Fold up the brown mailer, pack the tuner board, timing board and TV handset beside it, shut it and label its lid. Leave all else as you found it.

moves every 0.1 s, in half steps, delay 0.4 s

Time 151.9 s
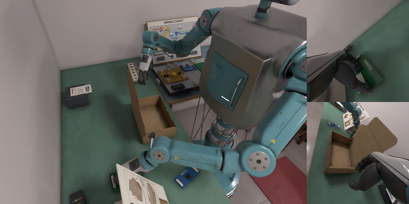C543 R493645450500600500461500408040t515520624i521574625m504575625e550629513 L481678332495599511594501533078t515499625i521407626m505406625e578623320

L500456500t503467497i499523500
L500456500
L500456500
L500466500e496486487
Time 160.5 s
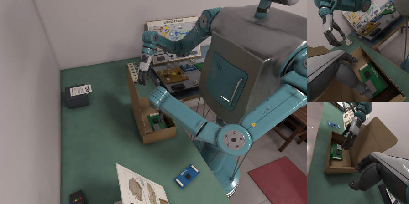C543 R493645450500600500461500408040t515520624i521574625m504575625e550629513 L509656400512599503529500404096t515508624i521398626m504397626e563615330

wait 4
Lm500501500
Lt500501500i498499500m500513499
Lt500502499i496498499m500540487
Lt501503499i495497498m501554464
Lt501503499i496496498m502543455
Lm502521465
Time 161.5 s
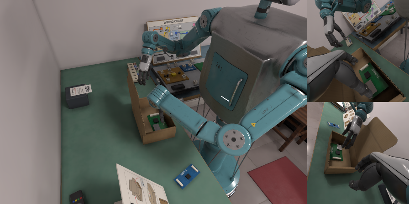C543 R493645450500600500461500408040t515520624i521574625m504575625e550629513 L509656400512599503529500404095t515508624i521398626m504398626e563615330

hold
Lm501502493
Lm500501495
hold
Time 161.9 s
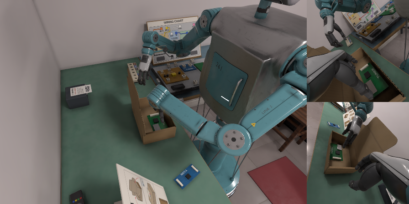C543 R493645450500600500461500408040t515520624i521574625m504575625e550629513 L509656400512599503529500404070t516511623i516398625m505453587e563615330

hold
hold
hold
hold
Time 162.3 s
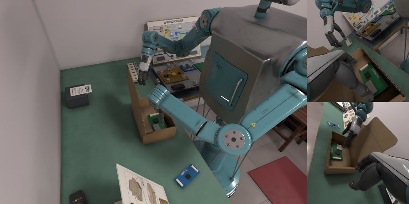C543 R493645450500600500461500408040t515520624i521574625m504575625e550629513 L509656400512599503529500404070t516512623i516398625m506456576e563615330

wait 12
L509496479496484501500t499490501i499504500
L516492454492466503500t499485501i499510500
L525492435490450503500t500485499i500511500
L528492425488440502500t500488493
L531496421485436504500t500487486i500507491
L531498421485436504500t500489484i500511483
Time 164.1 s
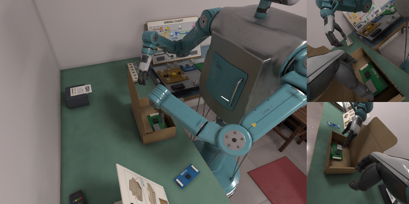C543 R493646450500600500461500408040t515520624i521574625m504575625e550629513 L510656398511599502536498407064t515508624i515401626m506457575e566615325

L533504422485436504500t501490488i501511483
L532508424486436502500t501489494i501509489
L532512424486436502500t501492498i501506498
L532518424485436504500t500496499i500505498m500500499
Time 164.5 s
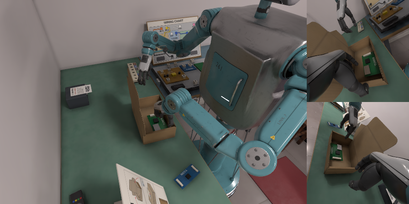C543 R493646450500600500461500408040t515520624i521574625m504575625e550629513 L516655381508600497572492431038t515489615i515414622m506457575e578617312

L532522424485436504500t500502500i500502500m500500499
L534526426483436504500t501500500i500504500m501500500
L536530426484436502500m500500501
L536536426484436502500t500497500i500503500
